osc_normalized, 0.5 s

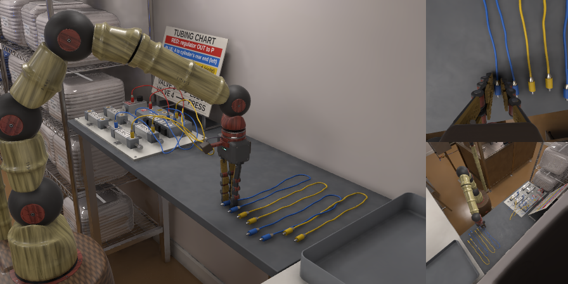R 498 -197 22, 0 0 -100, -13 -99 0, 16. Camera -170 -1027 635, 54 75 -39, 81 -59 0

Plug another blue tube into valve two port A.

[0.000, 0.000, 0.000, 0.000, 0.000, 0.000, 1.00]
